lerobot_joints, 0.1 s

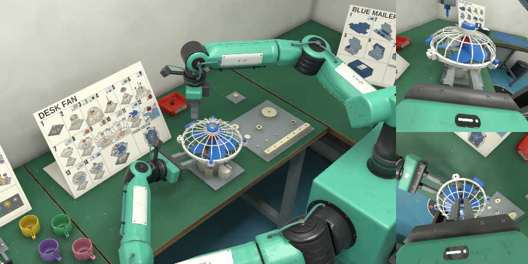R joints 110 1 -94 63 -71 96 19, 637 81 220, -1 0 -100, 69 -72 -1, 10. L joints 64 55 -69 98 146 -54 103, 588 147 100, -3 -97 -26, -100 3 0, 31. Torso joints 494. Base. Camera -219 899 1168, 54 -53 -65, -69 -72 1
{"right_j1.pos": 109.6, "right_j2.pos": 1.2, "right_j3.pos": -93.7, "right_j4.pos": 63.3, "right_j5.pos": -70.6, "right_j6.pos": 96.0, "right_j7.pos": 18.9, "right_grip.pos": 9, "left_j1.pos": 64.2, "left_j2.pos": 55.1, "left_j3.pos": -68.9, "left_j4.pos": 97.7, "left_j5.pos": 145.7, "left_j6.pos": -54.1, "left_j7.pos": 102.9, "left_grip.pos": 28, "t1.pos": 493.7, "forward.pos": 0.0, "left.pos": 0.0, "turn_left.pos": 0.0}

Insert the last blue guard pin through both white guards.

{"right_j1.pos": 107.0, "right_j2.pos": -4.7, "right_j3.pos": -95.0, "right_j4.pos": 55.1, "right_j5.pos": -72.5, "right_j6.pos": 94.3, "right_j7.pos": 16.2, "right_grip.pos": 0, "left_j1.pos": 64.2, "left_j2.pos": 55.1, "left_j3.pos": -68.9, "left_j4.pos": 97.7, "left_j5.pos": 145.7, "left_j6.pos": -54.1, "left_j7.pos": 102.8, "left_grip.pos": 19, "t1.pos": 493.7, "forward.pos": 0.0, "left.pos": 0.1, "turn_left.pos": 0.0}
